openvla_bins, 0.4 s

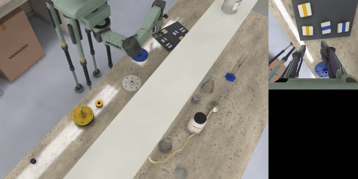R 158 -423 1711, -3 52 85, 49 75 -45, 48. Base. Camera 2219, 2 -52 -86

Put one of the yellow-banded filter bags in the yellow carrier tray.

147 109 149 128 127 126 101 128 128 128
